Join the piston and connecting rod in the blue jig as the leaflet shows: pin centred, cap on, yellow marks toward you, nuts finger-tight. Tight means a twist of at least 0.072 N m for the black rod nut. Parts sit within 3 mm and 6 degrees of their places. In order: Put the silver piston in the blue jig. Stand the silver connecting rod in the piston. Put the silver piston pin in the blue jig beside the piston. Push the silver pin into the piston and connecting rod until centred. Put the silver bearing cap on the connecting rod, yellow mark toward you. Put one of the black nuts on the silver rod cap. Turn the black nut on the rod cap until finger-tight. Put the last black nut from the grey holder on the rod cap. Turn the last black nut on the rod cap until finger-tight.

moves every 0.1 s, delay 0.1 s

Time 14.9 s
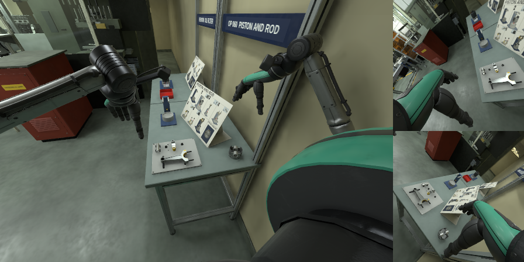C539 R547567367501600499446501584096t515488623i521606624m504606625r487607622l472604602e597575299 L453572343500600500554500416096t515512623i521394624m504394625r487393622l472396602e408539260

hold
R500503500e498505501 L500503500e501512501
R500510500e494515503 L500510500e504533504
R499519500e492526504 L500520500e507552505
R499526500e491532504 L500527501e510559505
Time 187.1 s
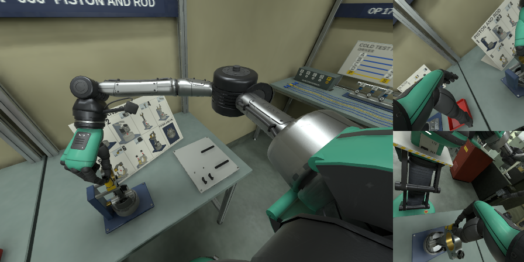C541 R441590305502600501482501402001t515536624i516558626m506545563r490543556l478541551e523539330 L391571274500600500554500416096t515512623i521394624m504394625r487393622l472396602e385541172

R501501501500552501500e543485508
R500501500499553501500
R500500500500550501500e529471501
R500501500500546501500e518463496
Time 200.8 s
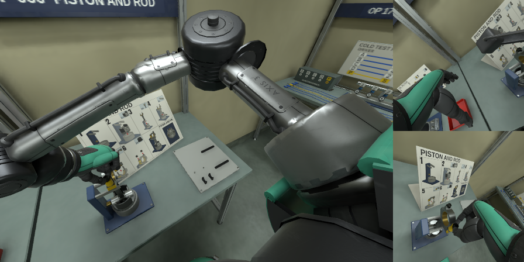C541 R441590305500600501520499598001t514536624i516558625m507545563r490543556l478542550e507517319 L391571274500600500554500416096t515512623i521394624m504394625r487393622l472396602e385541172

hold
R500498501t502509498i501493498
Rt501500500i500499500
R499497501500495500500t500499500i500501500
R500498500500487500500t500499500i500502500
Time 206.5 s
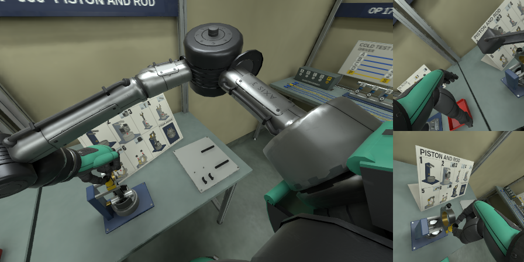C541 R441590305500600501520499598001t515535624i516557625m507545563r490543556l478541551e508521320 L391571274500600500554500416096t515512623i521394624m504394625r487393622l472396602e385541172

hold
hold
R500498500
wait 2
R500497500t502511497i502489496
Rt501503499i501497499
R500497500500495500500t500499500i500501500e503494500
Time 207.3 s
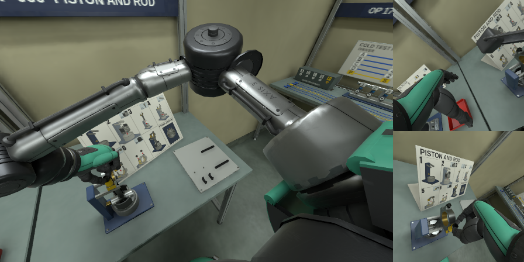C541 R441590305500600501520499598002t515534624i516558625m507545563r490543556l478541551e508521320 L391571274500600500554500416096t515512623i521394624m504394625r487393622l472396602e385541172

R500497500500486500500t500499500i500501500
R500497500500471500500t500499500i499502500
R500499500500457500500t500498500i499502500e532493515
R501500500500449500500t500497500i499503500
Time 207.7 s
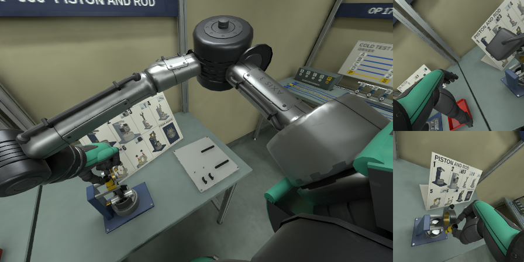C541 R441589305500600501493500600005t515533624i516560625m507545563r490543556l478541551e512519322 L391571274500600500554500416096t515512623i521394624m504394625r487393622l472396602e386541172

R501500500500447500500i500504500m500500502r500499502l500499501e546496517
R501500499500446499500l501498503
R500500499499446499500i500502500m500499507r500498506l501498505e546505513
R500501499499447500500m500499504r500499504l500499504
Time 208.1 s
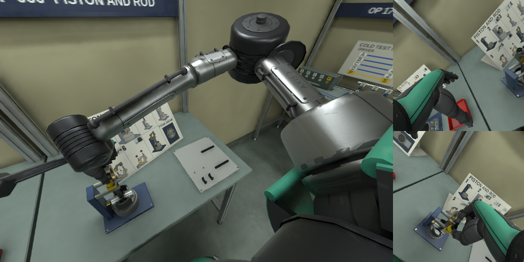C541 R441589305502600501428501569009t515530624i516564625m507545565r490542558l479540553e528517328 L391571274500600500554500416096t515512623i521394624m504394625r487393622l472396602e385541172

R500501500499448500500m500498505r500497504e535507507
R501501500499451500500m499499504r500498503l500500502e524503503
R500499501499455500500r500499503
R500499500498458501500l501500502
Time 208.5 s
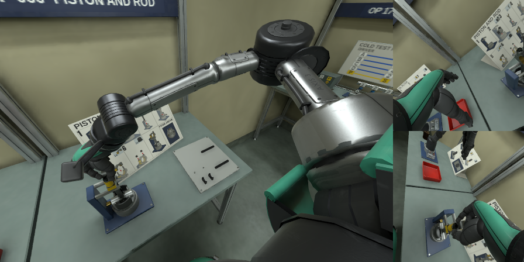C541 R441590305502600501400502507009t515530624i515564625m506542571r491539563l478539557e541519331 L391571274500600500554500416096t515512623i521394624m504394625r487393622l472396602e385540171

R499500500498459500500m500501502r500500502e502531507
R500500500498459500500r500500502l500500502e494540506
R501501500499456499500m500501502
R501502500499451500500l500500501
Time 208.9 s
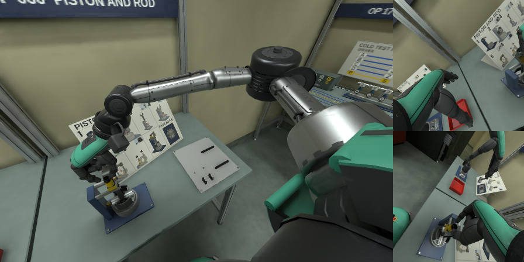C540 R441590305502600500413502451009t515530624i515564625m506543573r491540566l479539559e542530333 L391571274500600500554500416096t515512623i521394624m504394625r487393622l472396602e385541172

R500502499499447500500
R499501499499447500500
R499500499499456499500
R500500500500469499500e471502493
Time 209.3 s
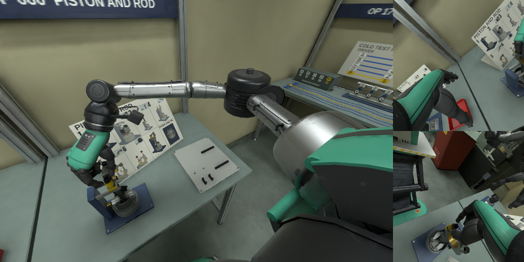C540 R441591304502600500465501406009t515530624i515564625m506543574r490540566l479539559e530541332 L391572274500600500554500416096t515512623i521394624m504394625r487393622l472396602e385541172

R501500500501483499500
R501501500501492500500
hold
hold
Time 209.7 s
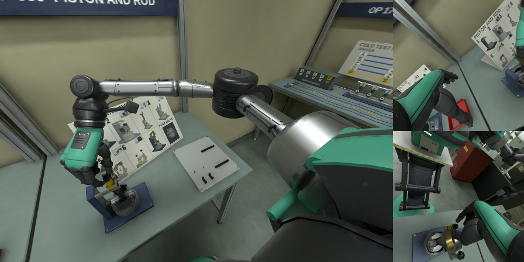C541 R441590304502600501487501401009t515530624i515564625m506543574r490540566l479539559e523540329 L391570274500600500554500416096t515512623i521394624m504394625r487393622l472396602e385541172

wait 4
R500500500
hold
hold
R500500500500497500500t500504500i500495500
R500500500499495500500
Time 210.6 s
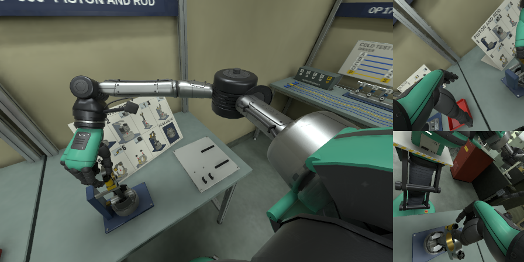C541 R441590304502600501487501401009t515530624i515564625m506543574r490540566l479539559e522540329 L391570274500600500554500416096t515512623i521394624m504394625r487393622l472396602e385541172

Rt500504500i500495500
R501500500500501500500t500504500i501494500
R501500500501510500500t500499500i501495500
R501500500501520500500t500502499i500497499
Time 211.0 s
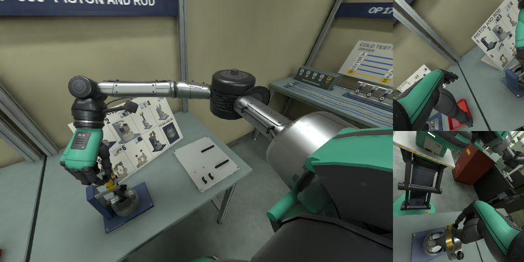C541 R441590304502600500490500400003t515533625i516559626m506543574r490540566l479539559e522541329 L391570274500600500554500416096t515512623i521394624m504394625r487393622l472396602e385540172

R500500500500533500500t501510497i501491496m500500498r500501498l500500499e529494508
R500501501500545500500t502517494i502487494m500500497r500500497l501500497
R500500501500551500500t503519494i503485494m500500497
R501500500500552501500m500500497r500500497l501501497e538481505
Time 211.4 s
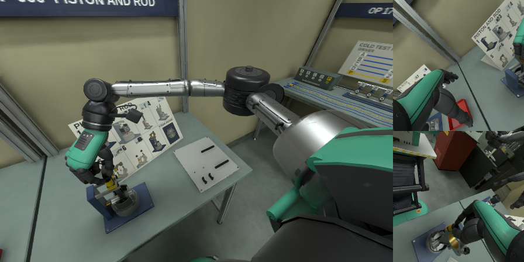C541 R441591304503600501451502413002t514534624i516557625m506544573r491540564l479539558e532539332 L391571274500600500554500416096t515512623i521394624m504394625r487393622l472396602e385541172

R500499500500549501500t503517495m500500497r500500497l501500498
R500499500500546501500t503516495i502484494m500500497l500500498
R500499500501545501500m500500497r499500497l500500498
R500499500501544501500e502480497
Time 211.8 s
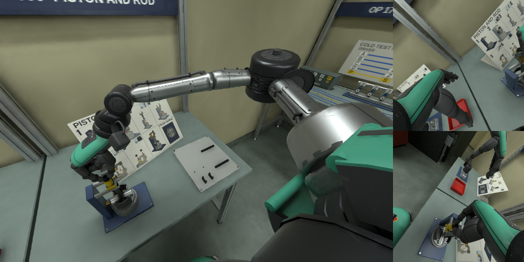C541 R441590304503600499407502464001t514535624i517557625m506544569r491540561l479539555e543530333 L391570274500600500554500416096t515512623i521394624m504394625r487393622l472396602e385540172

R500499500501545501500t504516494m500500497r500501497l500501498
R500499500501548500500
R500499500501551500500m500500497r500501498l500501498
R499499500501553500500e464492494
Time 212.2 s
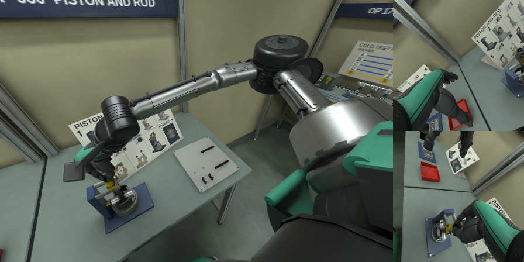C541 R441591305502600499403502525001t515535624i516557625m506544566r490540558l479540553e541525332 L391571274500600500554500416096t515512623i521394624m504394625r487393622l472396602e385541172

R499499500501553501500
R500499500501553500500m500501498r500501499l500501499
R501499500501553499500e451498484
R500499500501554499500
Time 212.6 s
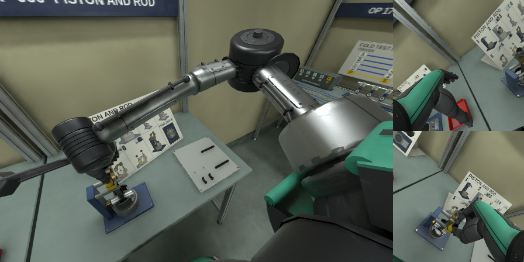C541 R441591305500600499444501583001t515535624i516557625m506544563r490541557l478541551e527523329 L391571274500600500554500416096t515512623i521394624m504394625r487393622l472396602e385541172

R500499500501550499500r499502499
R500499499501539499500e468507485
R501499499501527499500e480497488
R501499500500515499500
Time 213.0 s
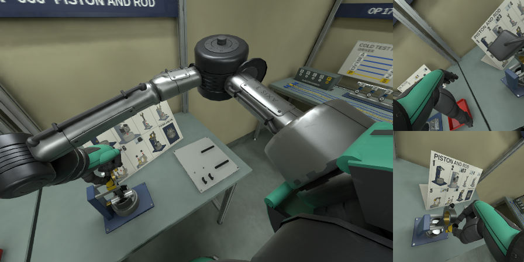C541 R441591305500600500507500600002t515535624i516557625m506545562r490543556l478542551e511525323 L391571274500600500554500416096t515512623i521394624m504394625r487393622l472396602e385541172

R501498500500507499500
hold
R500499500
hold
